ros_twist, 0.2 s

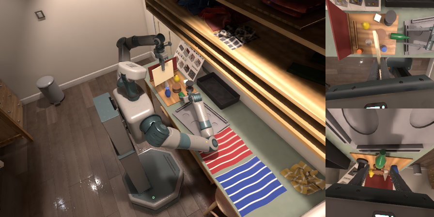R 505 200 90, 9 78 -62, -99 11 0, 77. L 416 388 301, -1 0 -100, 14 -99 0, 7. Base. Camera -90 -838 1318, 23 62 -75, 88 -46 -11

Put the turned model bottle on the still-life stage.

right_twist: {linear: {x: 0.000, y: 0.008, z: -0.006}, angular: {x: 0.00, y: 0.00, z: 0.00}}
right_gripper: {position: 0.077}
left_twist: {linear: {x: 0.000, y: 0.000, z: 0.000}, angular: {x: 0.00, y: 0.00, z: 0.00}}
left_gripper: {position: 0.000}
cmd_vel: {linear: {x: 0.000, y: 0.000}, angular: {z: 0.00}}
